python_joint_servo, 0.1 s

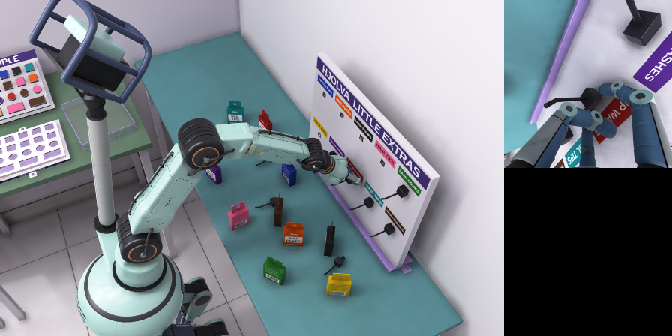R joints 6 19 93 15 20 -18, 644 -51 981, 61 1 -79, 79 0 61, 41, tips 0 29 102, 26 13 144, -25 13 144. Torso joints 185. Base. Camera -35 -839 2231, 26 59 -76, 91 -42 -2
arm.servo_j([0.108, 0.338, 1.618, 0.257, 0.357, -0.316])
arm.gripper.move(0.041)
arm.move_thumb(0.000, 0.029, 0.102)
arm.move_index(0.026, 0.013, 0.144)
arm.move_middle(-0.025, 0.013, 0.144)
torso.move(0.185)
base.move(0.000, 0.000, 0.000)

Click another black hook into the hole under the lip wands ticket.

arm.servo_j([0.108, 0.338, 1.617, 0.257, 0.358, -0.316])
arm.move_index(0.025, 0.015, 0.148)
arm.move_middle(-0.025, 0.014, 0.147)
